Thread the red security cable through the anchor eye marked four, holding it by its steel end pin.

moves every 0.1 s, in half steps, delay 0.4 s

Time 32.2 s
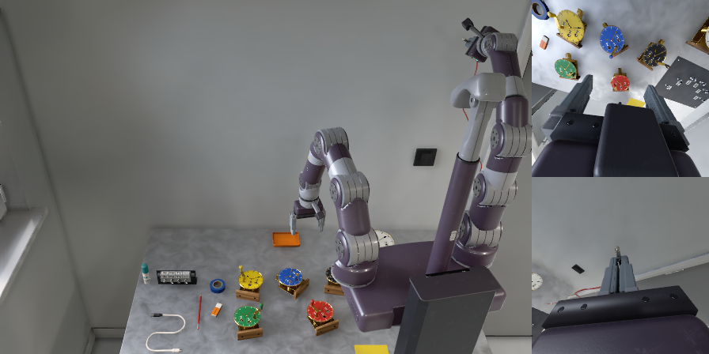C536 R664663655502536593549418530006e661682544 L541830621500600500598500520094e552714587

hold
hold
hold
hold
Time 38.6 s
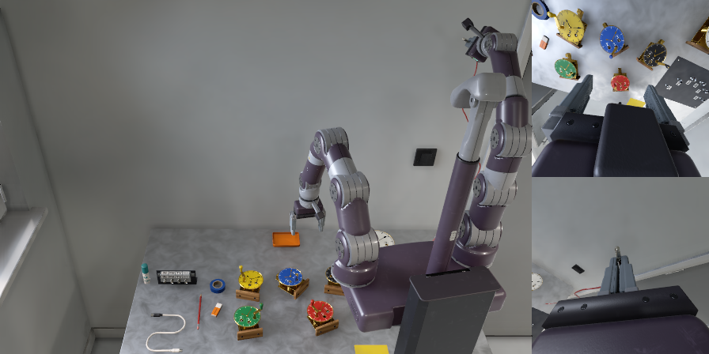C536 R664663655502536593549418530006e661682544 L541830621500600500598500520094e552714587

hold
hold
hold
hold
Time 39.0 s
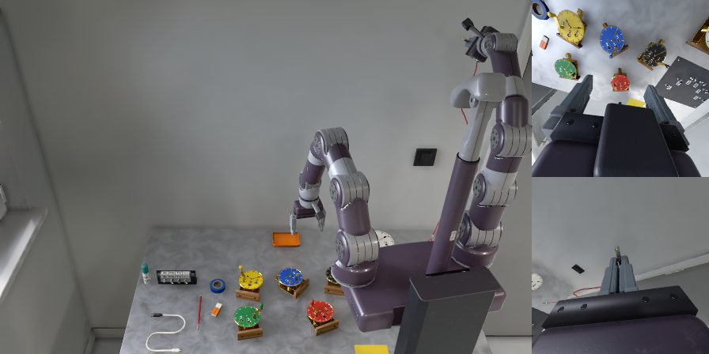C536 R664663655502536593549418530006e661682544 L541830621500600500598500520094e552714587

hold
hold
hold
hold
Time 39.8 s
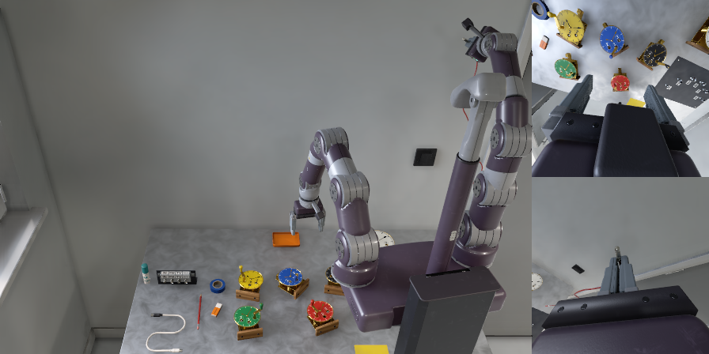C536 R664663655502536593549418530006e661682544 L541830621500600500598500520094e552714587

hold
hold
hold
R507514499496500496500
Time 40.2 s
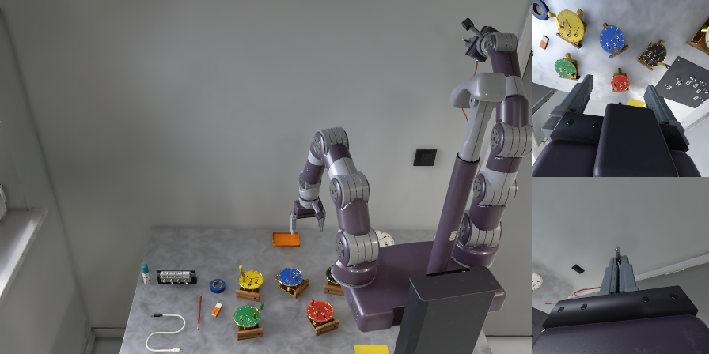C536 R664663655502536593549418530006e661682544 L541830621500600500598500520094e552714587

R514532503490498490500
R521552508483498485500
R528570512478498480500
R532582516476498478500
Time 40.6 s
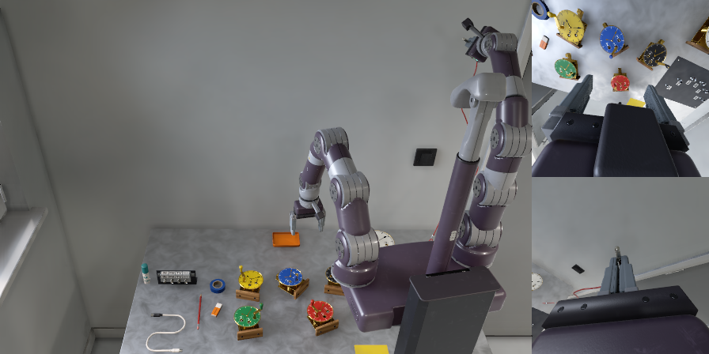C536 R664663655503536593549418530006e661682544 L541830621500600500598500520094e552714587

R532588516475496480500
R524588510472494480500
R511590503472492480500
R482586487475484485500
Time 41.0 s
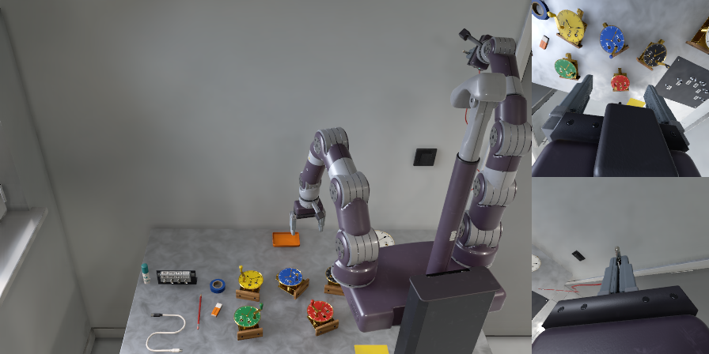C536 R669676658506548588538418542006e661682546 L541830621500600500598500520094e552714587

R450580470478476491500
R429572457479472495500
R420568454480472497500
R418568454482472498500
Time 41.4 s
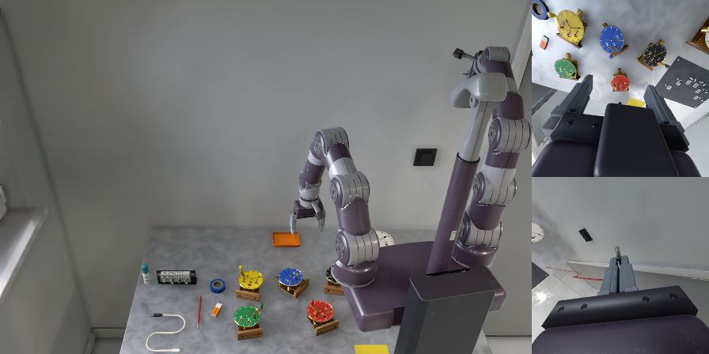C536 R673695660509563577524423559006e661682550 L541830621500600500598500520094e552713587

R419570456482472498500
R429576454479476498500
R440584452475480497500
R456592451470486498500
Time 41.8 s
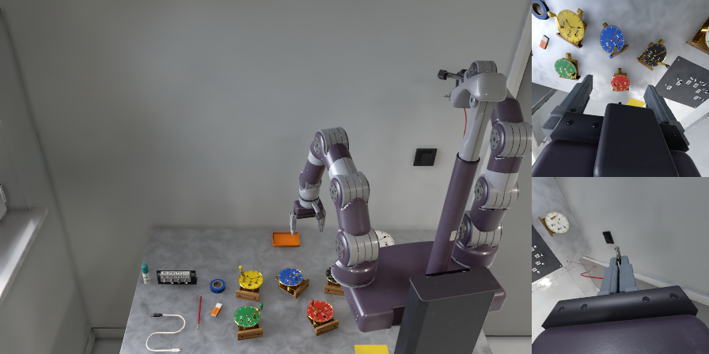C536 R658711652499573569508432573006e661682545 L541830621500600500598500520094e552713587

R472596450469492499500
R480598450468494498500
R483596453468496495500e494492528 Le501500499
R484590454469496494500
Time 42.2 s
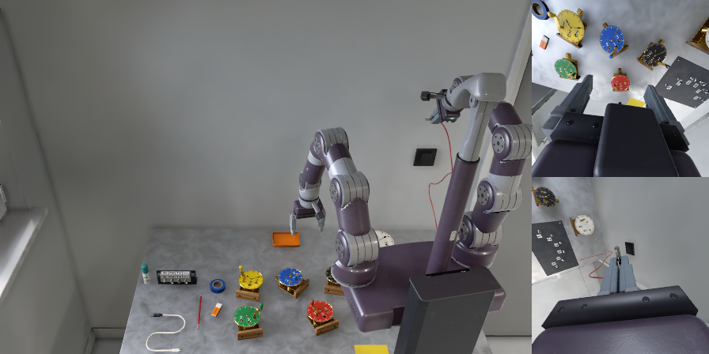C536 R644728643491583555494444583006e662683543 L541830621500600500598500520094e552714587

R485582459470496495500
R489562469477498497500
R493538479486498497500
R498516486
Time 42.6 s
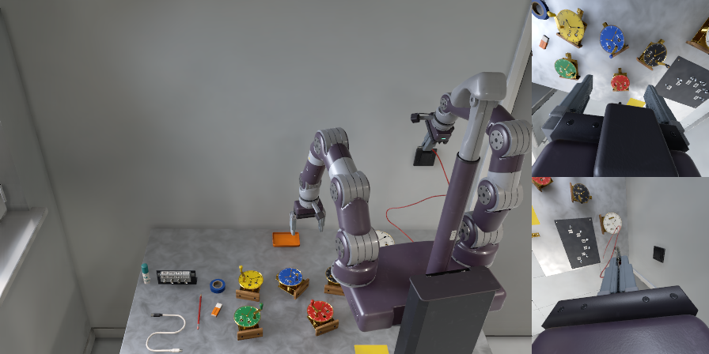C536 R639749634492594534489465593006e661683547 L541830621500600500598500520094e552714587

R500504492497500500500
hold
hold
hold
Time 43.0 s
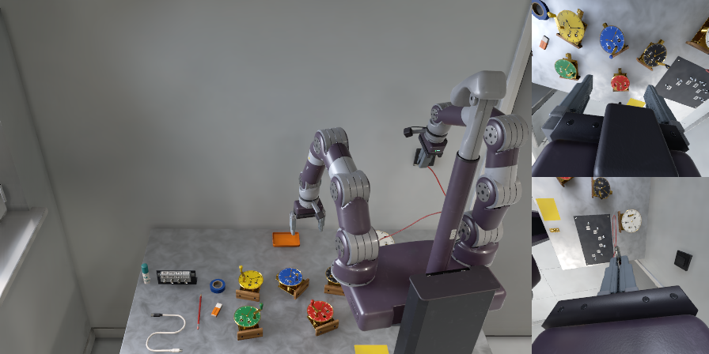C536 R637761628494598520486479597006e660682553 L541830621500600500598500520094e552714587

hold
R501498499
hold
hold
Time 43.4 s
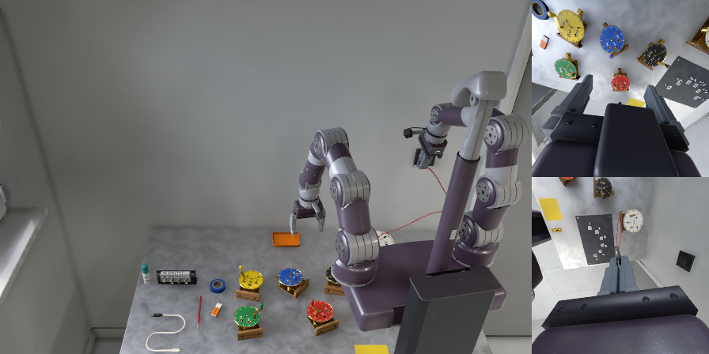C536 R637762628494598520486480597006e659682553 L541830621500600500598500520094e552714587

hold
hold
hold
hold
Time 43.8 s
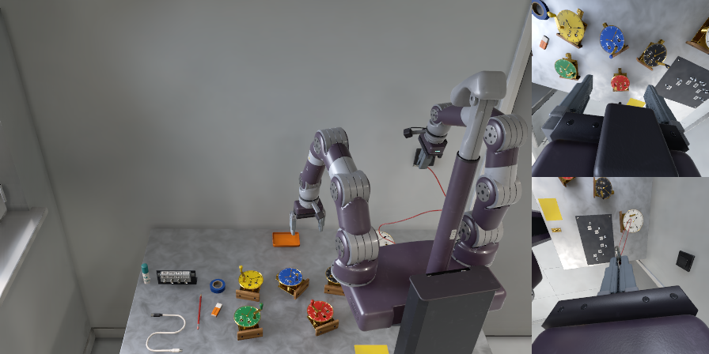C536 R637762628494598520486480597006e659682553 L541830621500600500598500520094e552714587

hold
hold
hold
hold
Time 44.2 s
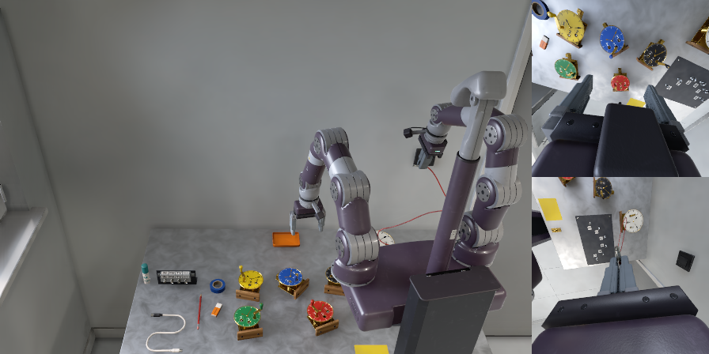C536 R637762628494598520486480597006e659682553 L541830621500600500598500520094e552714587

hold
hold
hold
hold
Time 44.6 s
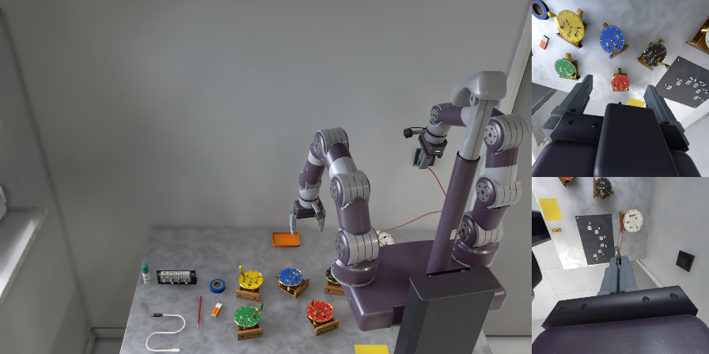C536 R637762628494598520486480597006e659682553 L541830621500600500598500520094e552714587

hold
hold
hold
hold
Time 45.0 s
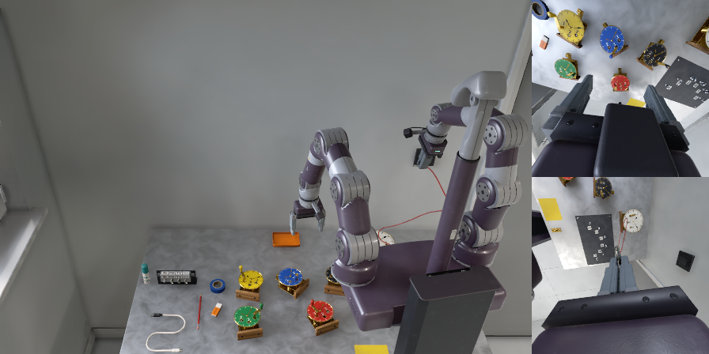C536 R637762628494598520486480597006e659682553 L541830621500600500598500520094e552714587

hold
R501514499496500498500
R500534500487500495500
R500560500479500492500
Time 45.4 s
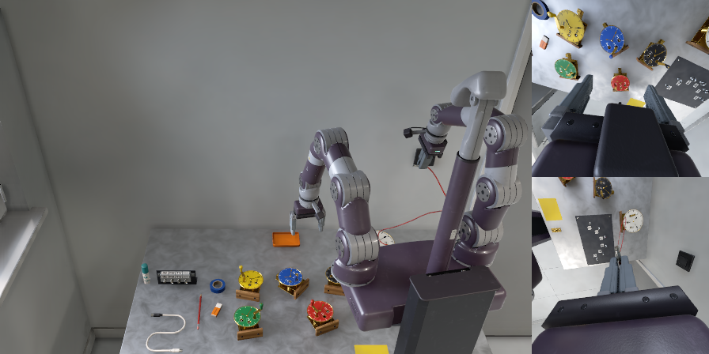C536 R637762628494598520486480597006e659682553 L541830621500600500598500520094e552714587

R499578501473500492500
R499592501480500494500
R498596504490500496500
R501602504
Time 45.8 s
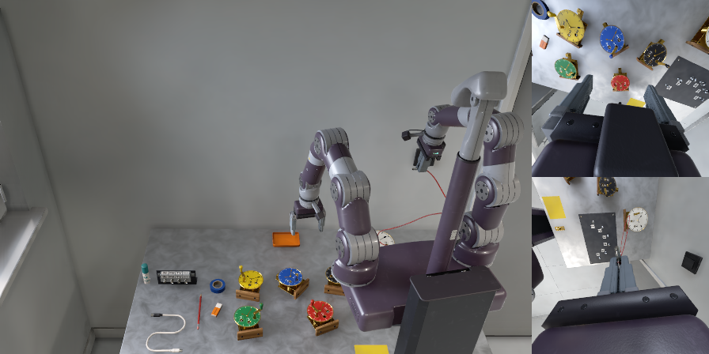C536 R637767628496599513486486598006e658683557 L541830621500600500598500520094e552714587

R504606507500502500500
R505606514501504501500
R505606520503506500500
R505606526503506500500
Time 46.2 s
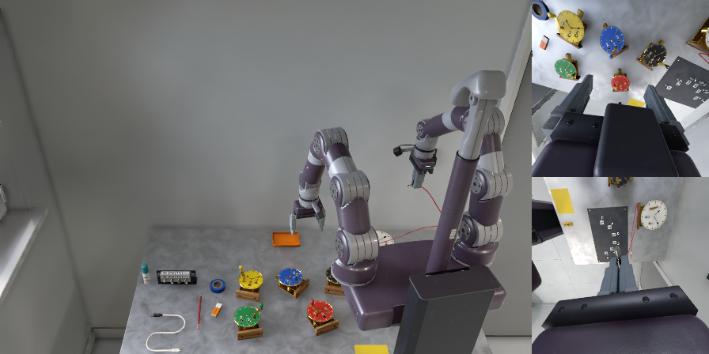C536 R636787629501600500486500599006e653687573 L541830622500600500598500520094e552714587

R505606526503506500500
R506606527503506500500
R508604526504506502500
R512604522
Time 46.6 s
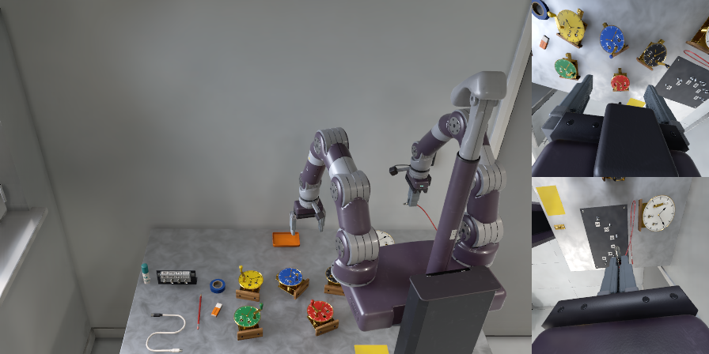C536 R637807632500600499488501599006e649697589 L541830621500600500598500520094e552713587

R518606519504502499500
R527604513504500499500
R532604508503498500500
R535602505503496500500
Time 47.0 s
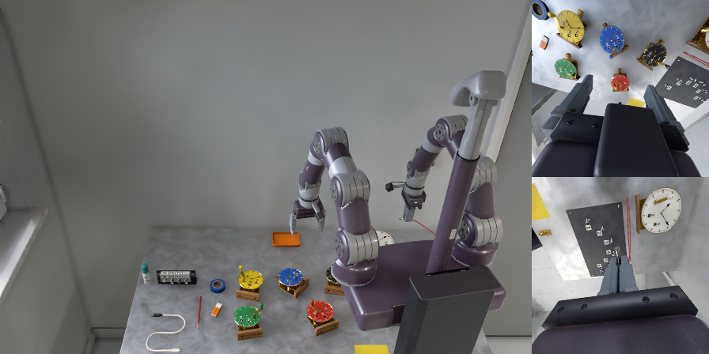C536 R638833638500600499493501600006e646712604 L541830621500600500598500520094e552713587

R538602502503494500500
R541600500503494500500
R544598497
R548590487503504500500
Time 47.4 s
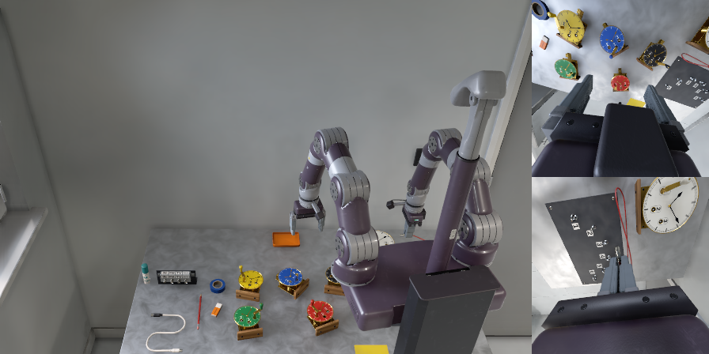C536 R644856641500600499492501600006e647730616 L541830621500600500598500520094e552713587

R557580473504514499500
R566570459504526499500
R571562449503532500500e561556509
R571556447503534500500e563550509 Le500504500
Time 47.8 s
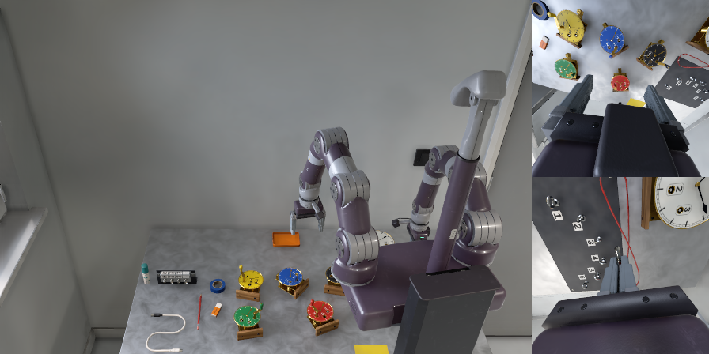C536 R653878640500600499489501599006e653750622 L541830621500600500598500520094e552713587

R565548452501532499500
R550534466501524499500
R532520475501516499500
R514508486
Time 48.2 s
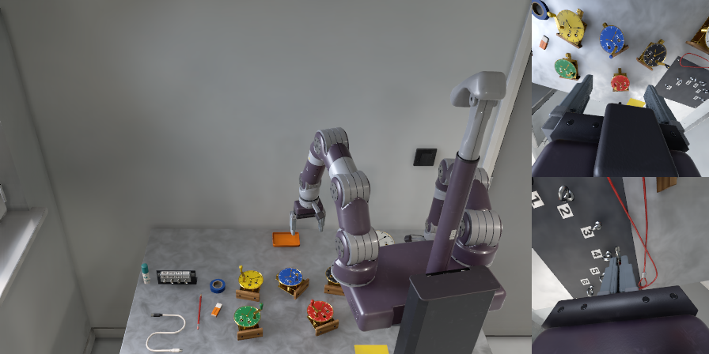C536 R666893631500600500508500600006e663764624 L541830621500600500598500520094e552713587

hold
R499498499500500500500
hold
hold
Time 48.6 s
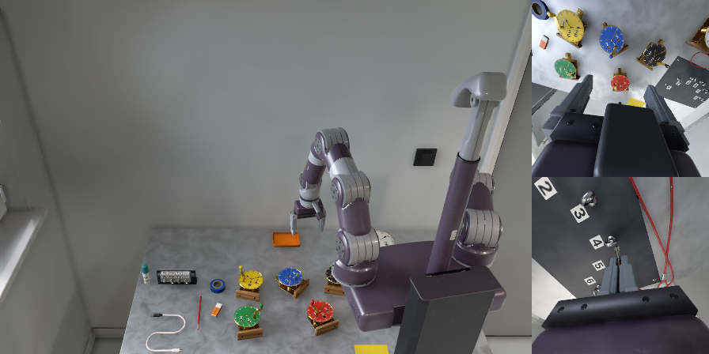C536 R675900624500600501524499597006e674772622 L541830621500600500598500520094e552714587

R503504489
R505512482
R503520483500502500500
R502524490
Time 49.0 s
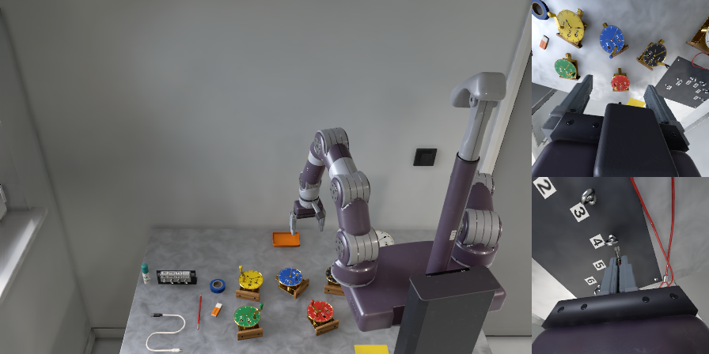C536 R675900624500600500524500597006e674772622 L541830621500600500598500520094e552714587

R499522496
R493518498500500500500
R487510501
R484502501
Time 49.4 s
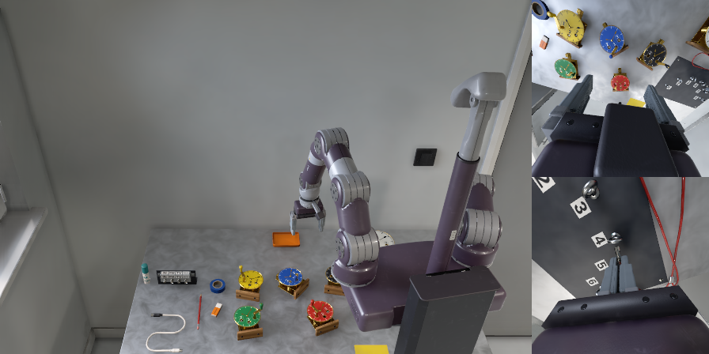C536 R676903621500600500524500597006e675775621 L541830621500600500598500520094e552714587

R484498504
R486500502
R487502501
R489500503
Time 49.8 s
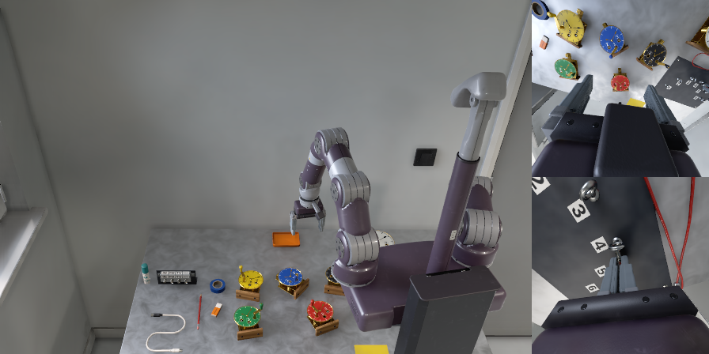C536 R674907622500600500524500597006e674779621 L541830621500600500598500520094e552714587

R493498501
hold
hold
R500500497500500500529
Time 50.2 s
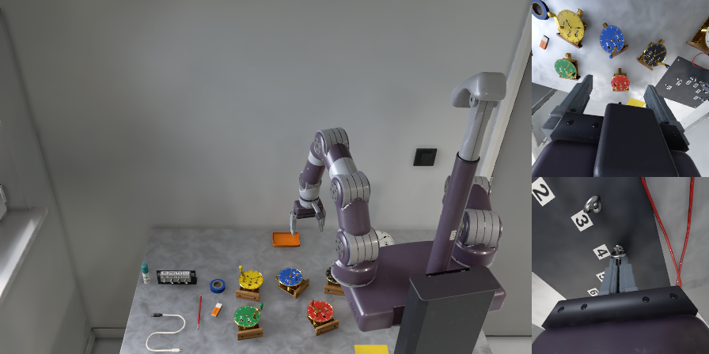C536 R671907622500600500524500597006e671780621 L541830621500600500598500520094e552714587

hold
hold
hold
R499498499
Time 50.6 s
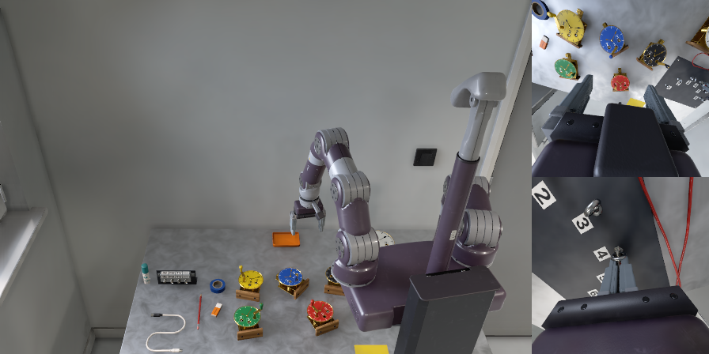C536 R671907623500600500524500597006e670780622 L541830621500600500598500520094e552714587

R490498501
R480500502
R470502504
R466502505
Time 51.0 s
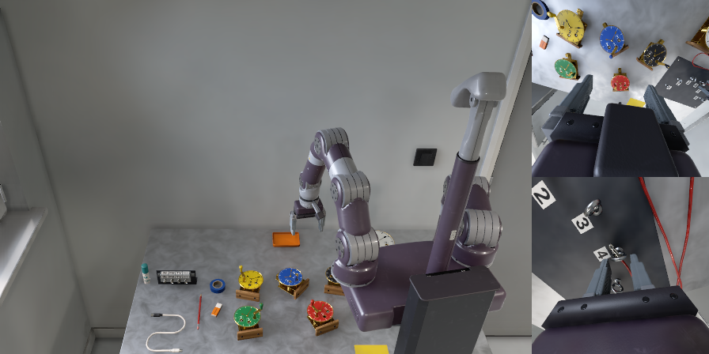C536 R671908623500600500524500597035e670780622 L541830621500600500598500520094e552714587

R470502504
R479500504
R489500503
R497498500
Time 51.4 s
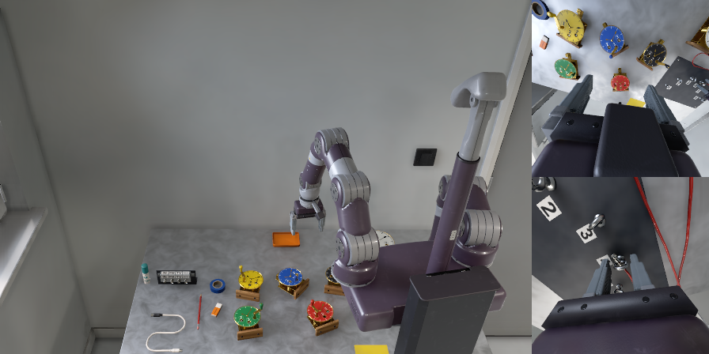C536 R666908624500600500524500597035e666780622 L541830621500600500598500520094e552714587

hold
hold
R500498497499500501464
hold
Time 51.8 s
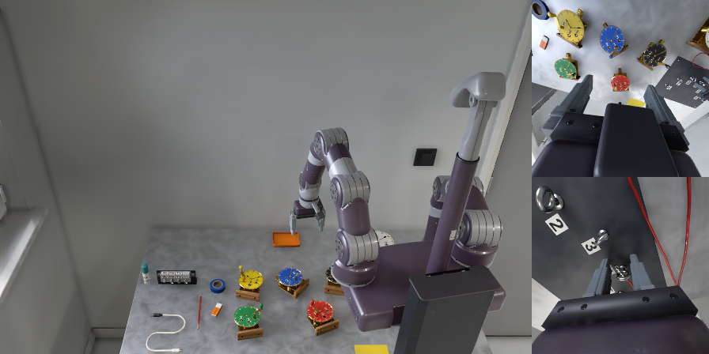C536 R662909625500600500524500597035e662781622 L541830621500600500598500520094e552714587

hold
hold
R499500499
R490498504503500500500
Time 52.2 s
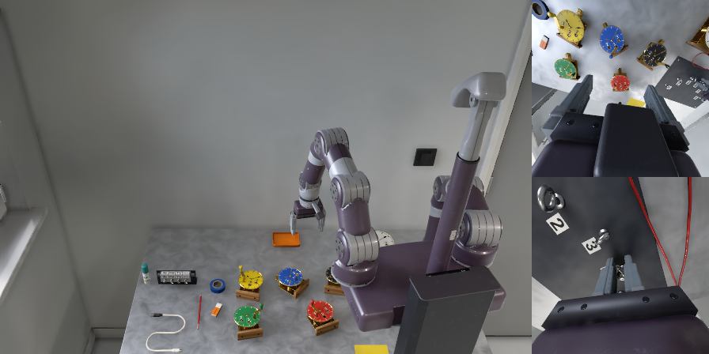C536 R662908624500600499524501597018e662781622 L541830621500600500598500520094e552714587

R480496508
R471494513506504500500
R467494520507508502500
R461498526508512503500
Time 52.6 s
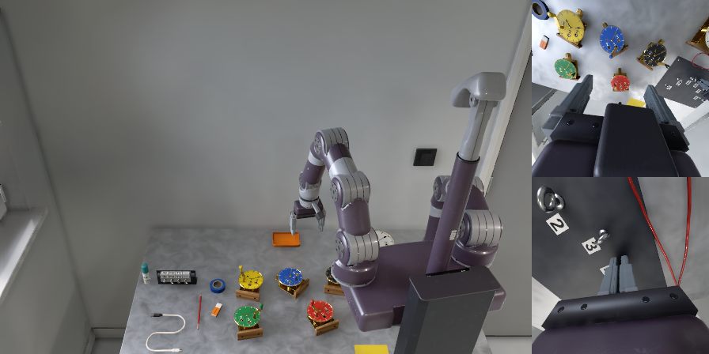C536 R662908625500600499524501597006e662781622 L541830621500600500598500520094e552714587

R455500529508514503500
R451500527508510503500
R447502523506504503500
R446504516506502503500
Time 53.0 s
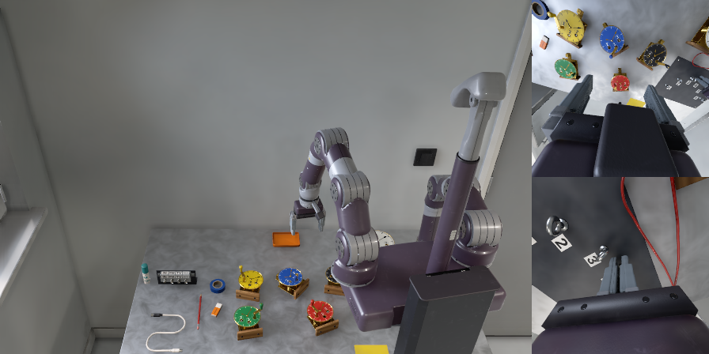C536 R656908629499600503528497596008e657780622 L541830621500600500598500520094e552714587

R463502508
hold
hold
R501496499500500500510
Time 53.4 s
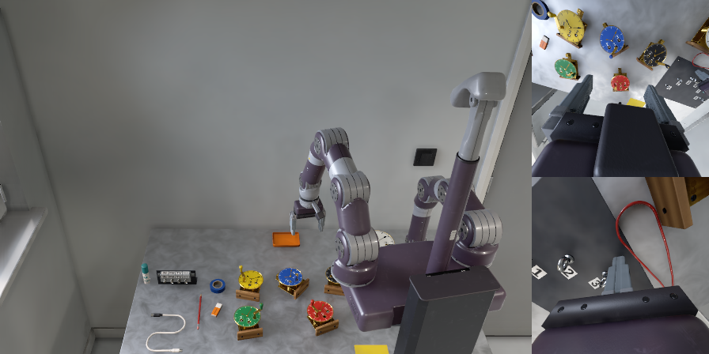C536 R645909634498600508534493594000e648781622 L541830621500600500598500520094e552714587

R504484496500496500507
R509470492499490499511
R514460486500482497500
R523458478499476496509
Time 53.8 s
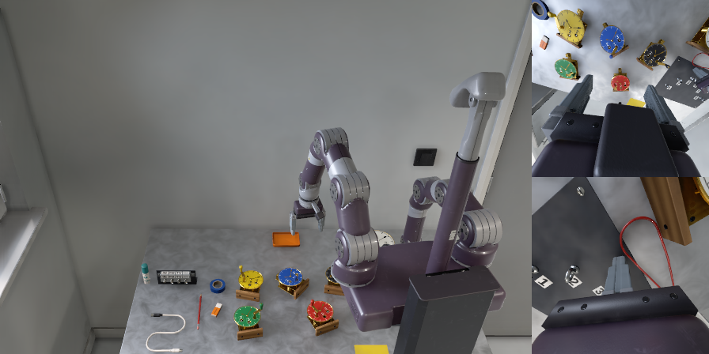C536 R642909635497600510535492594000e645782621 L541830621500600500598500520094e552714587

R536470468496470496500
R546486462496466496508
R549496459496466496500
R548502457496466496503
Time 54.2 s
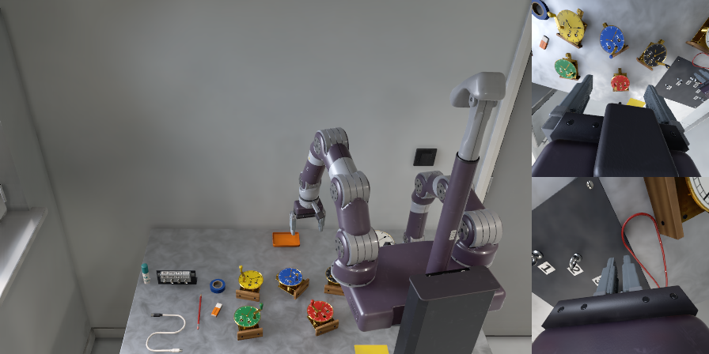C536 R644902633498600509525492596023e646776622 L541830621500600500598500520094e552714587

R538512467497472497500
R525522479497480497500
R512528489497488497500
R503530494497494497500
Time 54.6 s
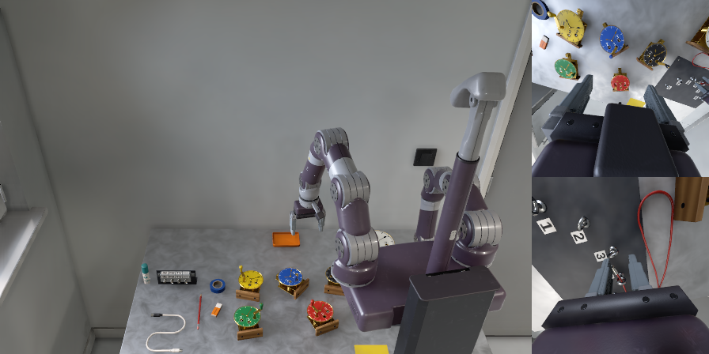C536 R653900625499600506501494600034e652772623 L541830621500600500598500520094e552714587

R502528496497496500500
R502524496
R503514497500498500500
hold
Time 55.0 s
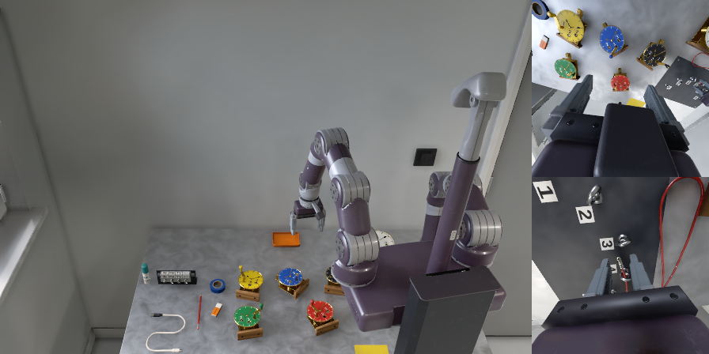C536 R658904622500600504488496599034e657776622 L541830621500600500598500520094e552714587

hold
hold
R499498499500500500466
hold
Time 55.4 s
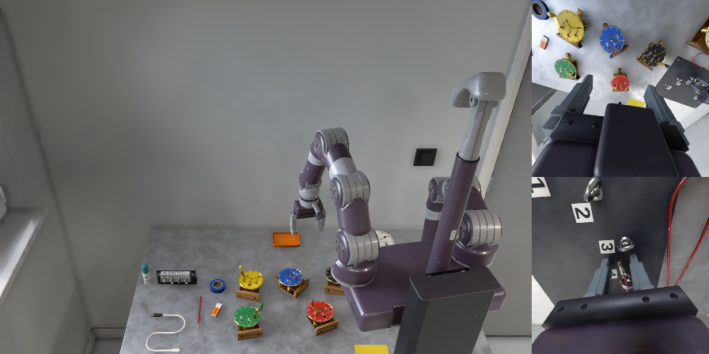C536 R658909621500600503486497599034e658782621 L541830621500600500598500520094e552714587

hold
hold
hold
hold
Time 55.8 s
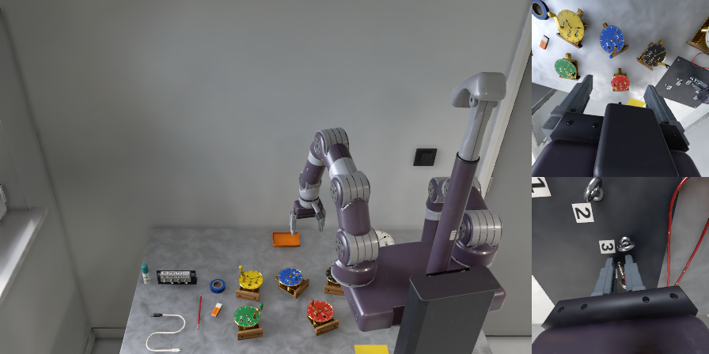C536 R658909621500600503486497599007e658782621 L541830621500600500598500520094e552714587

hold
R497498503500510500500
R494498508501520501500
R493498513501528501500
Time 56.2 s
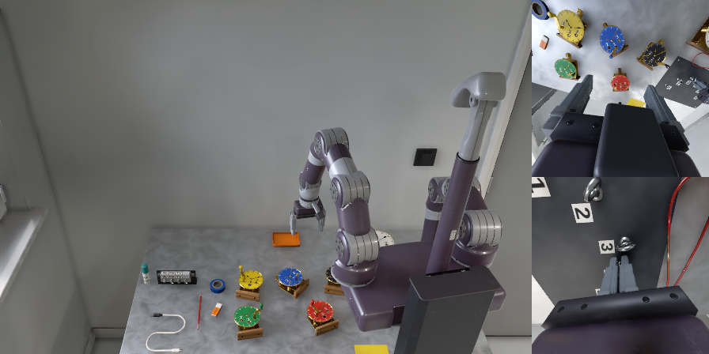C536 R658909621500600503486497599006e657782621 L541830621500600500598500520094e552714587

R493496515501532501500
R491496520501534501500
R492496524503536503500
R494496522503536503500
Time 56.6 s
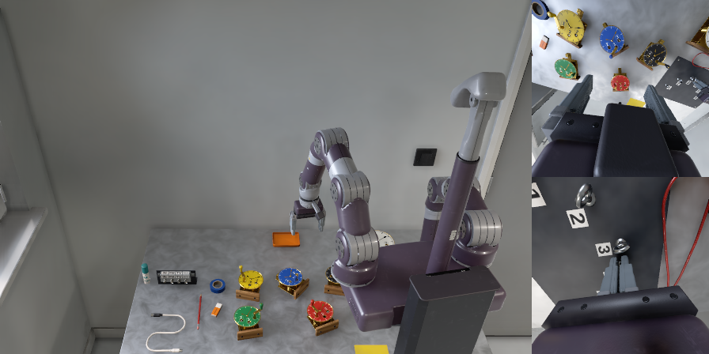C536 R657909623500600503495497600006e657782621 L541830621500600500598500520094e552714587

R492496524504532502500
R481498524504522502500
R470500520504512502500
R460500516507502502500
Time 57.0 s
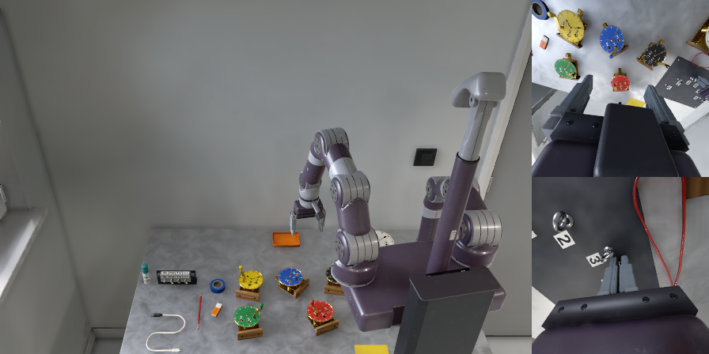C536 R655909627499600504521496598006e656781622 L541830621500600500598500520094e552714587

R453500514507496502500
R450500511506492503500
R449500507506490503500
R450500506506490503500
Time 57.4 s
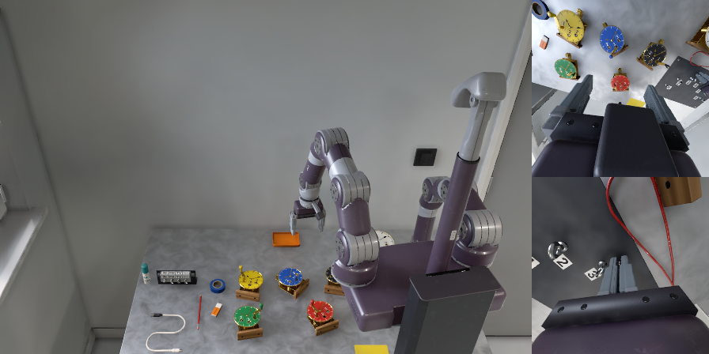C536 R651909632499600507535494594006e653782622 L541830621500600500598500520094e552714587

R450502506506490503500
R457500505504492502500
R467500503503494503500
R483500502501496501500
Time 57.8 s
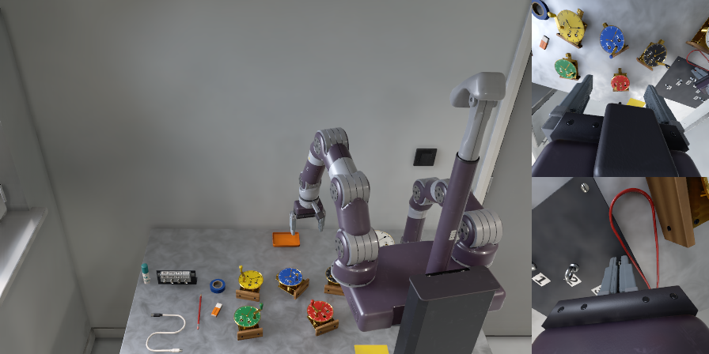C536 R640909634498599511529490595006e644782620 L541830621500600500598500520094e552714587

hold
R500498497
hold
R501498499500500500515
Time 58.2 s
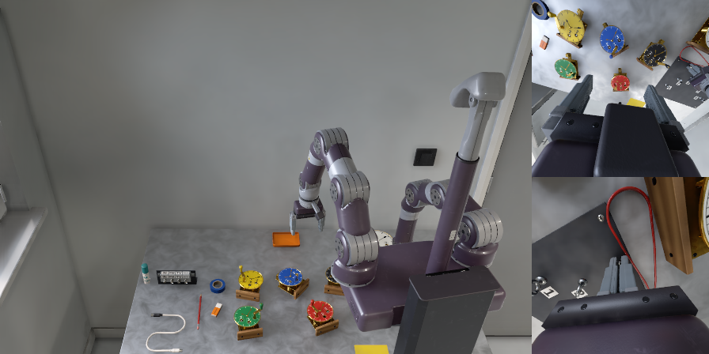C536 R632910636496599513525488596006e638783618 L541830621500600500598500520094e552714587

hold
hold
hold
R500496497500500500504
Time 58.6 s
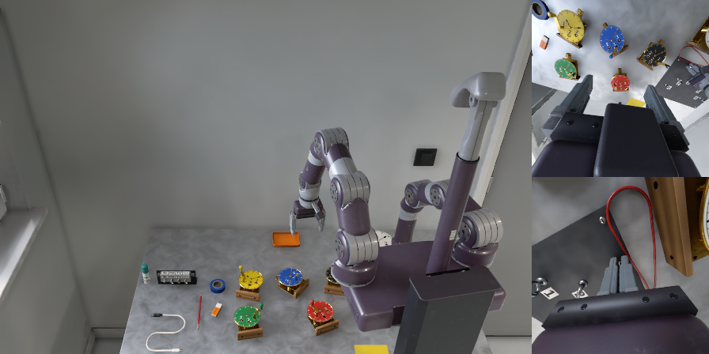C536 R632910636496599513524488596007e637783618 L541830621500600500598500520094e552714587

R500486497
R502470496500500500509
R503450492
R506434483500500500529
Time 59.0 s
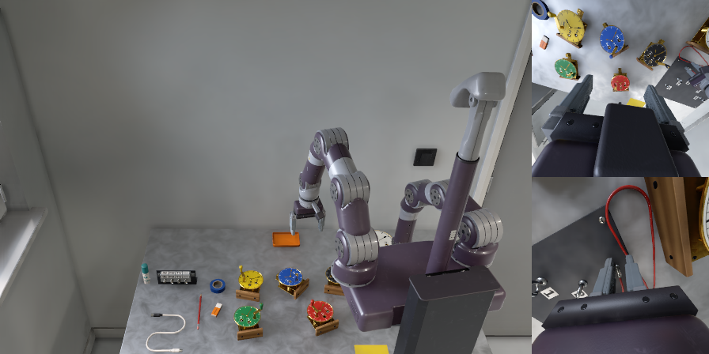C536 R632910636496599513524488596025e638783618 L541830621500600500598500520094e552714587

R511424468
R517424454500500500522
R518432447
R517444451499500499509
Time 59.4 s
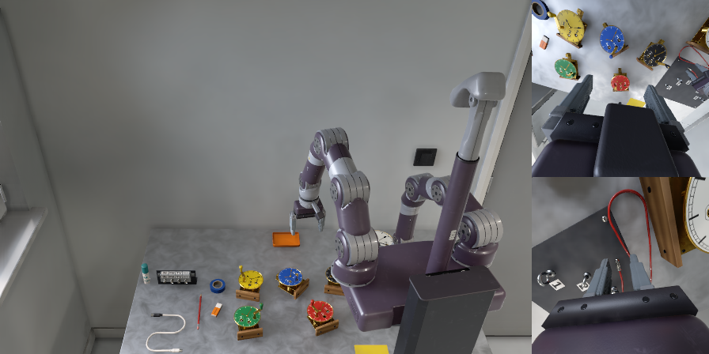C536 R632902635496599513524488596049e637777619 L541830621500600500598500520094e552714587

R514460462
R509474475
R505486487
hold
